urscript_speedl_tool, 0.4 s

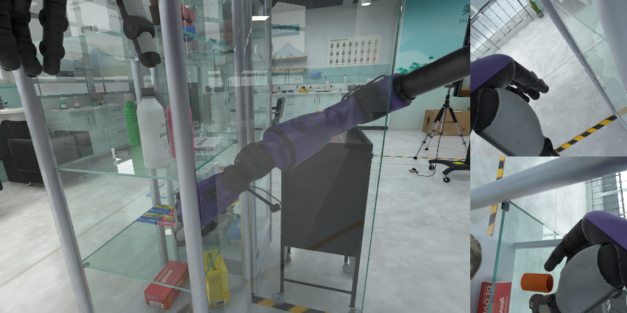R -157 480 721, -33 82 46, -80 1 -60, 33, tips 26 40 218, 27 123 220, 11 76 130, -17 70 116, -38 69 104. L -215 -49 402, 0 100 0, 95 0 -31, 168, tips 26 19 216, 37 -182 218, 7 -183 219, -22 -184 213, -49 -181 180. Camera 540, -1 28 96, 100 4 0

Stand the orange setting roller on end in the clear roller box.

speedl(in_tool([-0.011, 0.001, 0.014, 0.00, 0.00, 0.00]), a=5) # right
rq_move(205) # right
set_thumb([0.000, 0.000, 0.000]) # right
set_index([0.000, 0.000, 0.000]) # right
set_middle([0.000, 0.000, 0.000]) # right
set_ring([0.000, 0.000, 0.000]) # right
set_little([0.000, 0.000, 0.000]) # right
speedl(in_tool([0.000, -0.001, 0.000, 0.00, 0.00, 0.00]), a=5) # left
rq_move(0) # left
set_thumb([0.000, 0.000, 0.000]) # left
set_index([0.000, 0.000, 0.000]) # left
set_middle([0.000, 0.000, 0.000]) # left
set_ring([0.000, 0.000, 0.000]) # left
set_little([0.000, 0.000, 0.000]) # left
